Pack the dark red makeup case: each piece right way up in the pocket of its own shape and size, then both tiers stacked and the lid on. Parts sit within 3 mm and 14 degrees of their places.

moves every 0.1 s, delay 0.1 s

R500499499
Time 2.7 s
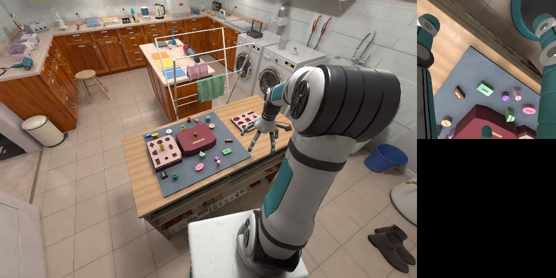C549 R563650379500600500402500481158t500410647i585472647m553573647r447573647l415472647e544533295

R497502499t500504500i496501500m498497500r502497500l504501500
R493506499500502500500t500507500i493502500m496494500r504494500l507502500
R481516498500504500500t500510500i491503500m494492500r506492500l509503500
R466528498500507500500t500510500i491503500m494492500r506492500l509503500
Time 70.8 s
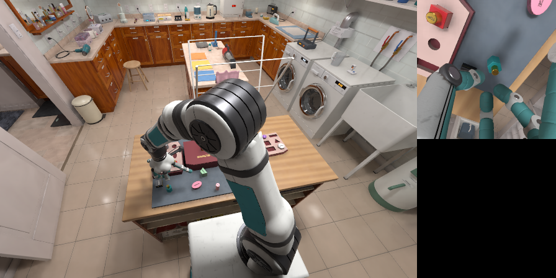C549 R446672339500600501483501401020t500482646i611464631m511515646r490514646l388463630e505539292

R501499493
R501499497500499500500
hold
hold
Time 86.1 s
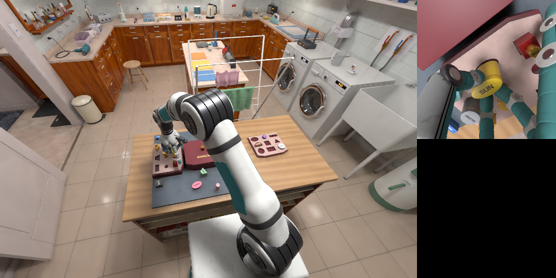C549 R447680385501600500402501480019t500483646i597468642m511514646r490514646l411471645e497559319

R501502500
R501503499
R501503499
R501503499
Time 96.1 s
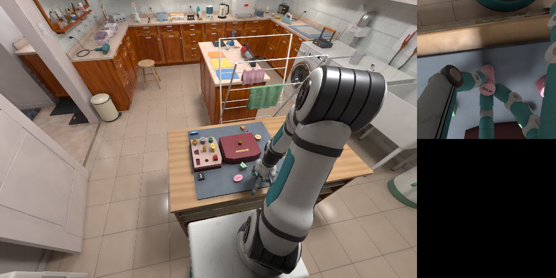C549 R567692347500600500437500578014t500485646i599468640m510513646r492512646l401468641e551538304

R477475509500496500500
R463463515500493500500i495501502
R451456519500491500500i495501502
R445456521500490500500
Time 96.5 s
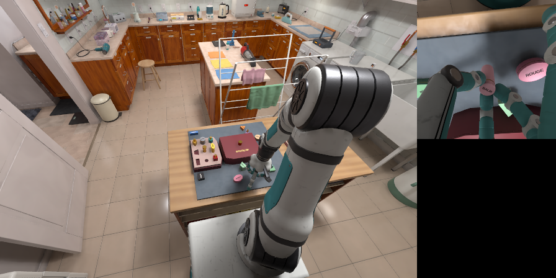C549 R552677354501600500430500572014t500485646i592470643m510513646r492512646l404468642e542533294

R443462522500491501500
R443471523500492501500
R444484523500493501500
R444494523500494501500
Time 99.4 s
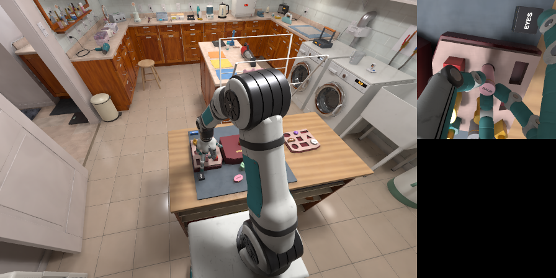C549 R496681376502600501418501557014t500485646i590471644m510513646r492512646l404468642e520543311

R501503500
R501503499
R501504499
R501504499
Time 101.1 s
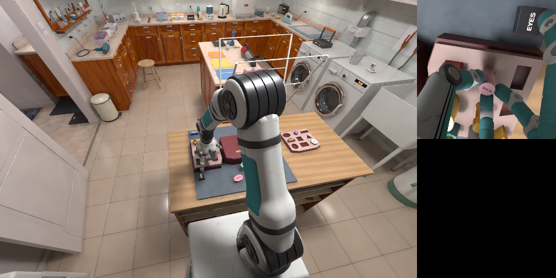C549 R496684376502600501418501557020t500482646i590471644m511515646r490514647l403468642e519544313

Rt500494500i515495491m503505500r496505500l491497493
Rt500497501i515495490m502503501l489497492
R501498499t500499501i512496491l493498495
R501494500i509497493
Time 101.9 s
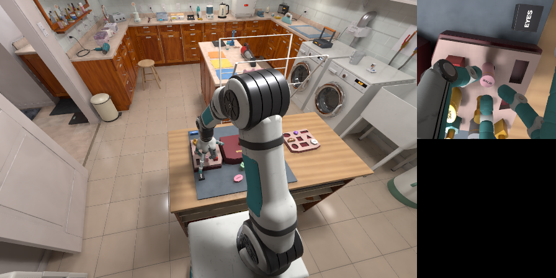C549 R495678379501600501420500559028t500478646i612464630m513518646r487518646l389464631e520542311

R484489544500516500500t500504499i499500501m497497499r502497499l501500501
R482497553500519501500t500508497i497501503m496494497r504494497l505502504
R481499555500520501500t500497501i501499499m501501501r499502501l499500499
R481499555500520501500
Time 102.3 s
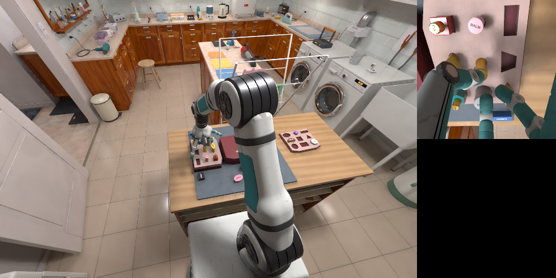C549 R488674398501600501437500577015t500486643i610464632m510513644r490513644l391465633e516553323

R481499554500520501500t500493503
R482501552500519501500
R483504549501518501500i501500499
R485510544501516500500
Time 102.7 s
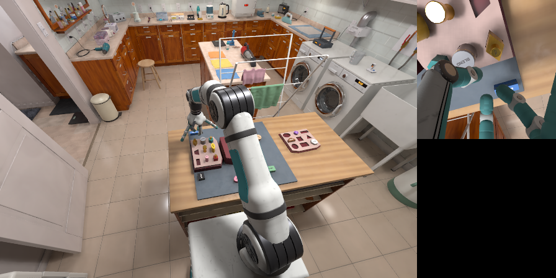C549 R478675424500600499465501594027t500478646i612463629m513517646r487517646l387464629e511571337

R487517538501514500500
R489520531501511501500
R494516520501507501500
R498510510501504501500
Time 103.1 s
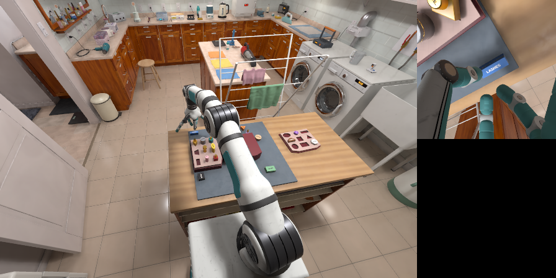C549 R474682437500600499480501598027t500478646i613463629m513517646r487517646l387464629e508593345

R500503503
hold
R501499499501500500500
R501499499
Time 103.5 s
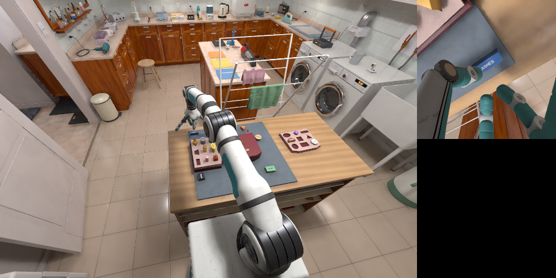C549 R473684438500600499483500598027t500478646i613463629m513517646r487517646l387464629e508595346

hold
R501499499
R501502499
R501507498
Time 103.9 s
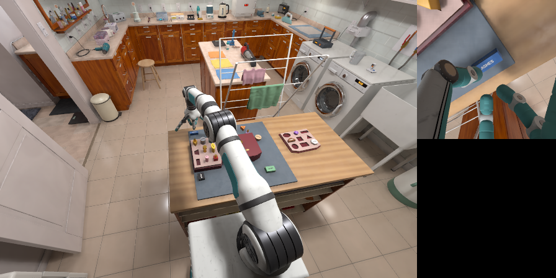C549 R473684439500600500483500599027t500478646i613463629m513517646r487517646l387464629e508595346

R501517498
R501525499
R501528499
R501525499
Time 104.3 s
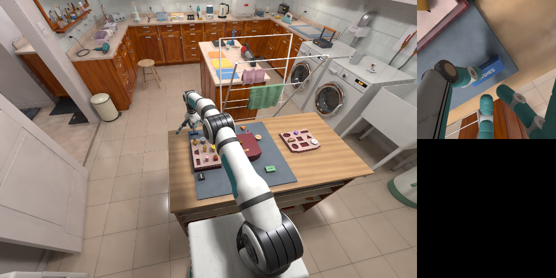C549 R473694438500600500483500598027t500478646i613463629m513517646r487517646l387464629e507600347

R501516499
R501508499t500502500m499499500r501499500
Rt500505500m497497500r502497500
hold
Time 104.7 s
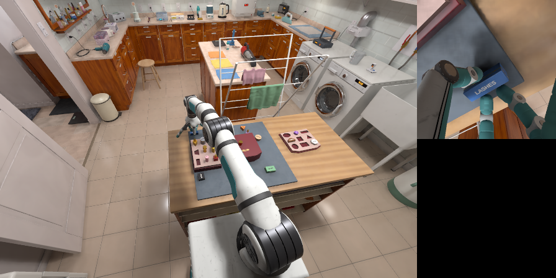C549 R473699438500600500483500598023t500481647i613463629m511516646r488516646l387464629e507604348

Rt500505500m497496500r502496500
Rt500505500m498496500r503496500
Rt500500499m499498500
Rt500505497i499500501m498497498r502497498l501500501
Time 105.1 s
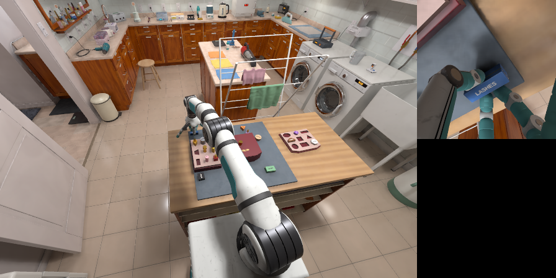C549 R473699439500600500483500598019t500483647i613463629m510514647r490514647l387464629e507604348

Rt500511494i497501503m495492495r505493495l505501504
Rt500517490i494502505m492488492r507490492l506502505
Ri494502505r507489493l506502505
Rt500516491i494502505m493488492l506502505
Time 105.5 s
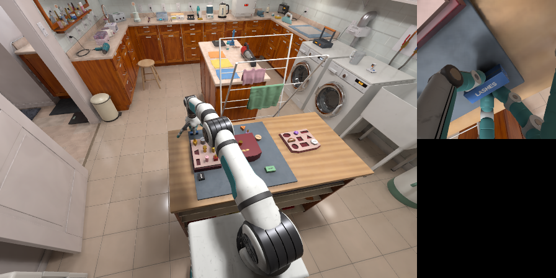C549 R473699438500600500483500598014t500485646i607465634m507513646r493513645l393465634e507604348

Ri494502505r504489494l506502505
Ri494502504m496488493l506502504
Ri494502504r503489494l506502504
Ri494502504m497488494l506502504
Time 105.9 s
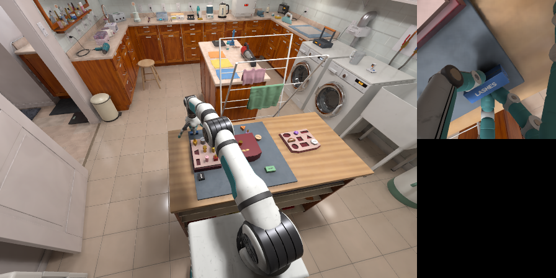C549 R473699438500600500483500598014t500484646i601467638m507513645r493513645l400467639e507604348

R503497499i494502504l507502504
R507492498i493502504r502489494l507502504
R516483498i493502504m497487493r502488494
R533469498500499501500i494502503l505502502
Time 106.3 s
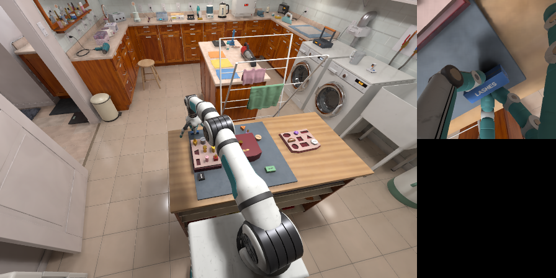C549 R478694438500600500483500598014t500484646i592470643m507513645r492513645l408470644e509599347

R549461498500498501500
R560465497
R564477496499499500500m498487494r501488495
R565489496499499500500
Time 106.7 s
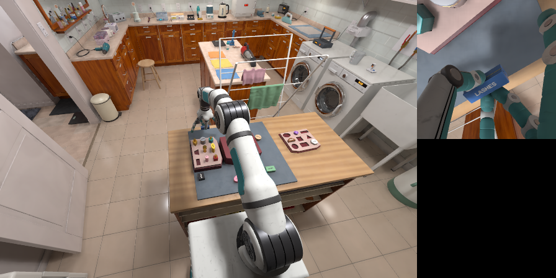C549 R499683437499600500481500598014t500484646i590470645m507513645r492512645l411471645e520581345

R565496497499499500500
R565499497500499500500m499487493r501488494
R565499497500499501500
R565499497
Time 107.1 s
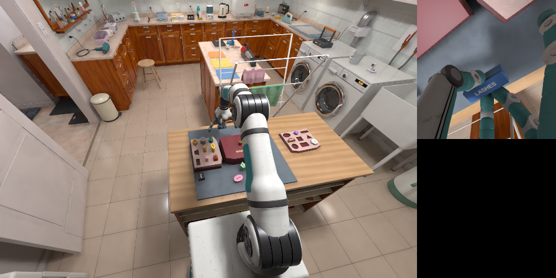C549 R527682436498600500479500598014t500484647i590470645m507512645r492512645l411471645e533576344

R564499497t500517490m500487494r500488495
R564499496500499500500
R564499496
R564499497499499500500
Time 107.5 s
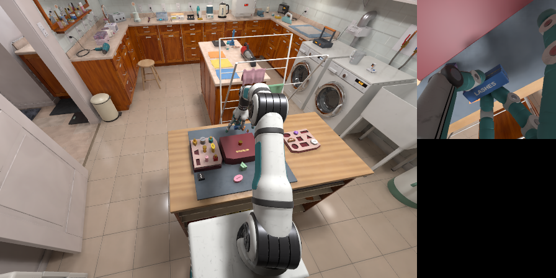C549 R558682435497600499478500598014t500484647i590470645m507512645r492512645l411471645e546576343

R564499497
R565499497500499500500m501487495r499488495
R564499497
R564499496500499500500
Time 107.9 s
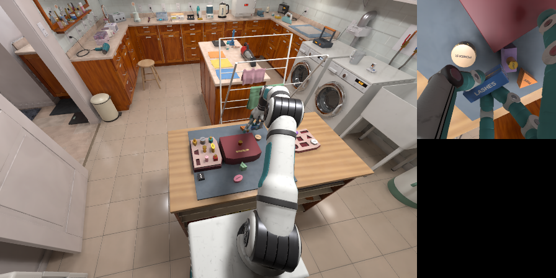C549 R586682434496600499476500597014t500484647i590470645m507512645r492512645l411471645e559581344

R562501496500499500500
R557507497500499500500
R548513497500499500500t500518489m502486494r498488495
R531514498
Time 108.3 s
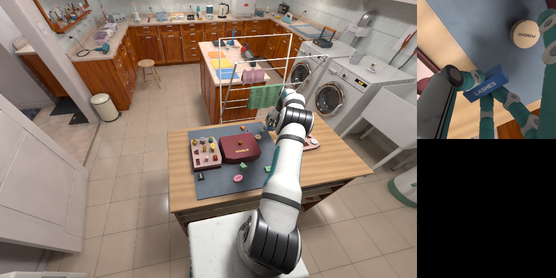C549 R607685433495600498475501597014t500484647i590470645m508512646r492512645l411471645e571594344

R515511498
hold
R500500499
hold
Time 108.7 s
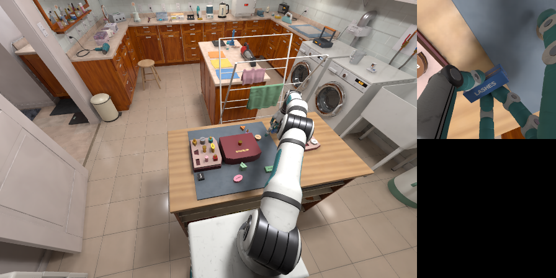C549 R611688433495600498475501597014t500484647i590470645m508512646r492512645l411471645e573598344

hold
Rm503486494r497488495
hold
R498498498
R497498498
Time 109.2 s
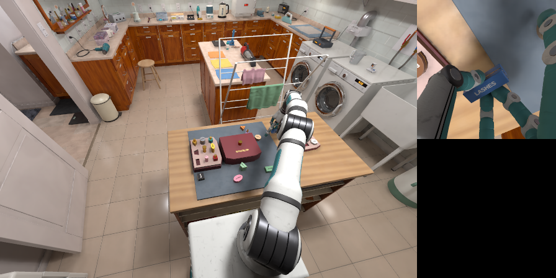C549 R611688433496600498475501597014t500484647i590470645m508512645r492512645l411471645e573598344

hold
Rm504487495r496488496
hold
hold
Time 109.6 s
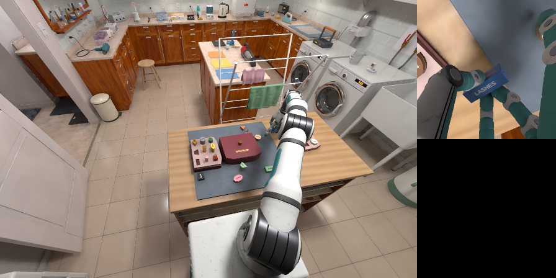C549 R610688433496600498475501597014t500484647i590470645m508512645r492512645l411471645e573597344

B500497500
B500488500
B500476500
B499463500
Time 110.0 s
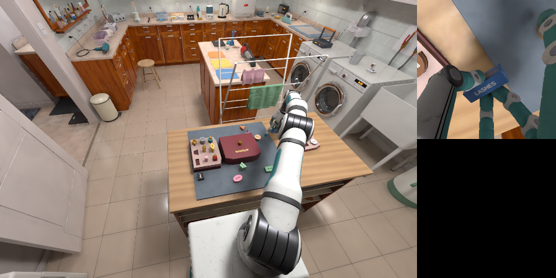C549 R611688433496600498475501597014t500484647i590470645m508512645r492512645l411471645e576597345

B499453500
Rt500519488m505487495r495488496 B499445500
B499441500
B499440500
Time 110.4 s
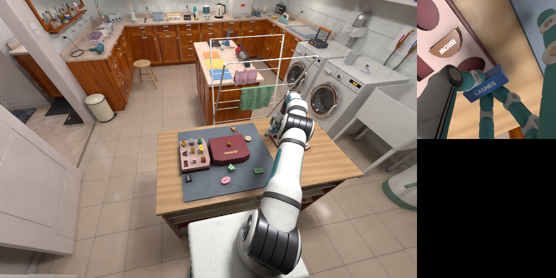C549 R611688433496600498475501597014t500484647i590470645m508512645r491512645l411471645e576597345

B499442500
B499447500
B499455500
B499464500
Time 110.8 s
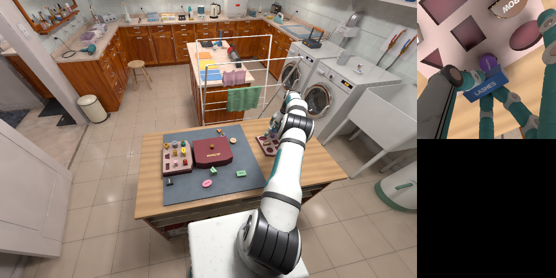C549 R610689433495600498475501597014t500484647i590470645m508512645r491512645l411471645e571597344

B499476500
B500489500
hold
hold
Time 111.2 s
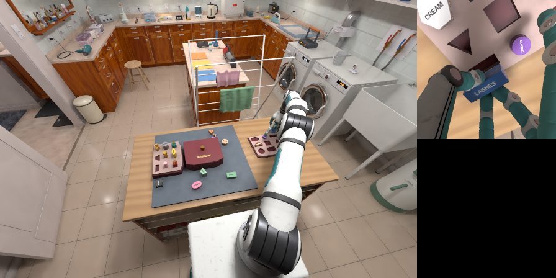C549 R609688433495600498475501597014t500484647i590470645m508512645r491512645l411471645e571597344

hold
hold
hold
hold
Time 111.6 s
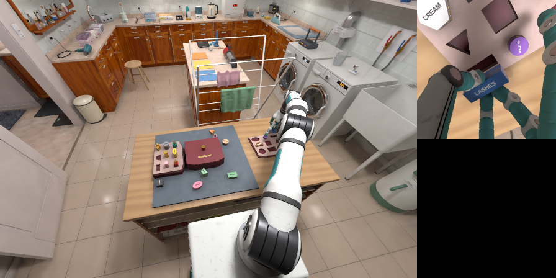C549 R610688433496600498475501597014t500484647i590470645m508512645r491512645l411471645e573598344

hold
R500498498499500499500
R501499498498501498500
R501500499497502497500
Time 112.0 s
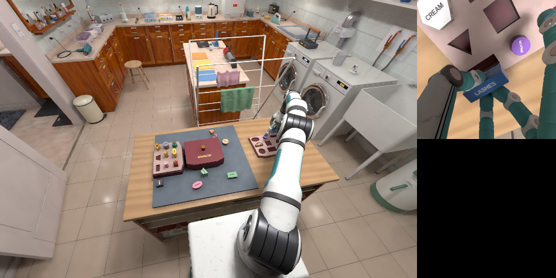C549 R611688433497600497475502597014t500484647i590470645m508512645r491512645l411471645e572599345

R502502498496502496500
R501509498497501497500
R500516498
R499515499
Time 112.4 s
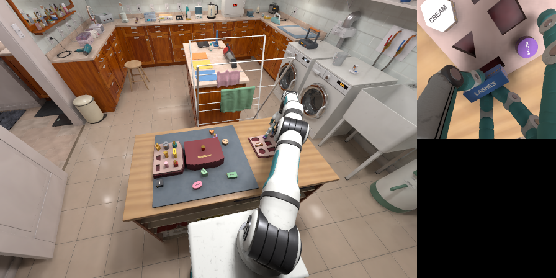C549 R612692432500600493477507597014t500484647i590470645m508512645r491512645l411471645e572605346

R499511499
hold
hold
hold
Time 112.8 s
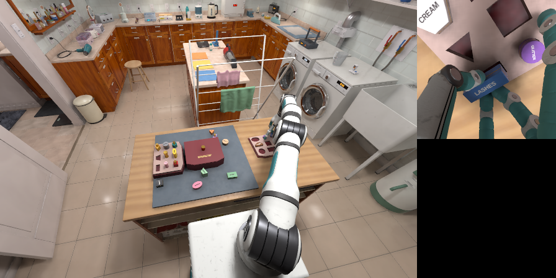C549 R612696432500600493477507597014t500484647i590470645m508512645r491512645l411471645e572607346

R500500498501500500500
R500502498502500500500
R500502498502500500500
R499501499
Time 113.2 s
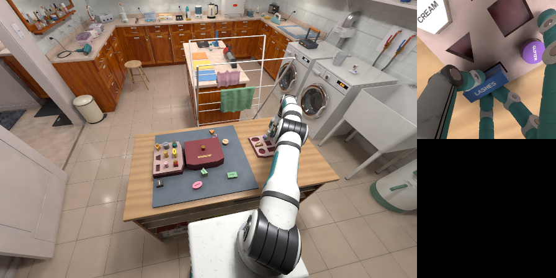C549 R612697432500600495477505597014t500484647i590470645m508512645r491512645l411471645e572605346

R499501499t500520487m505487496r494488496
R499502499
R499502499
R499502499
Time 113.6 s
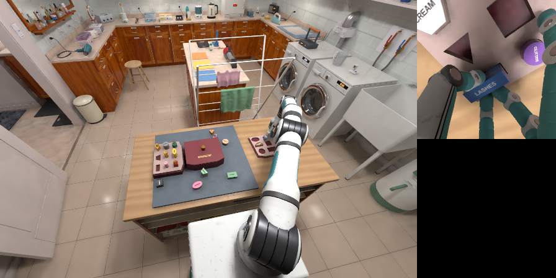C549 R612698432500600495477505597015t500484646i590470645m508512646r491512645l411471645e572606346

R499502498
R500503498
hold
R499500499
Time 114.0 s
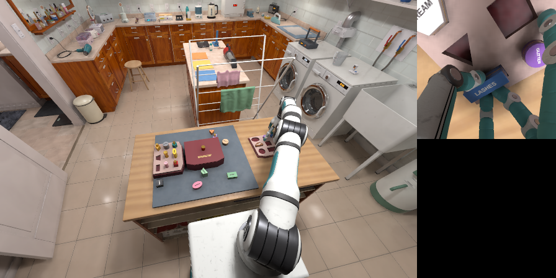C549 R612699432500600495477505597015t500484646i590470645m508512646r491512645l411471645e572607346

R499499499
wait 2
Rt500510494m500495498r499495498
Rt500499500m500499500r500499500
Rm501500500r499500500
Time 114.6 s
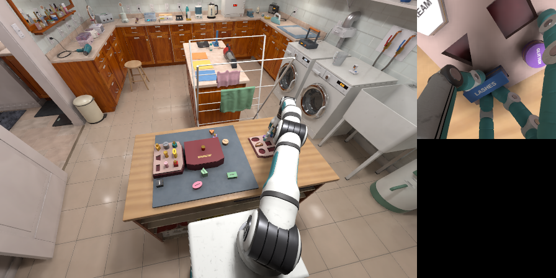C549 R612699432500600495477505597016t500483647i590470645m508513646r491513646l411471645e572607346

Rm501501500r499501500
Rt500501499m502501500
Rt500500499i502500499m502502500r498502500l498499499
Rt500496499i503499499m505505500r496504500l497499499
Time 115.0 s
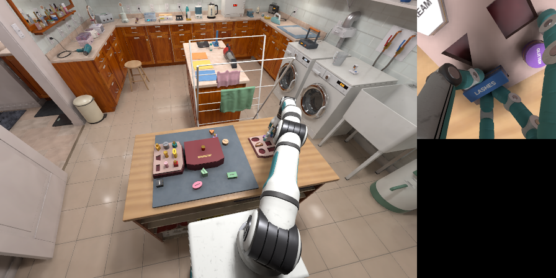C549 R612699432500600495477505597018t500481647i590470645m508514646r491514645l411471645e572607346

Rt500495500i512496493m506506501r495506501l487496493
Rt500496500i513496492l484495490
Rt500499500i513496491l485495490
R499497498i511497492r498503501l489496492
